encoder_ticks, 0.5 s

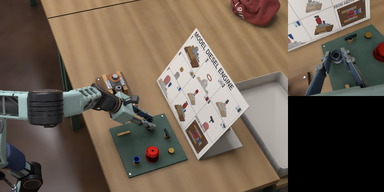R joints 43 59 55 123 37 -43 112, 625 30 52, 71 3 -70, 4 -100 -1, 32. Torso joints 399. Base. Camera 366 -933 1382, 15 63 -76, 98 -18 5
2541,2718,2678,3443,2473,1559,3318,32,399,0,0,2048

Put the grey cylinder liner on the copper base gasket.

2542,2692,2689,3450,2499,1568,3314,23,399,0,0,2048
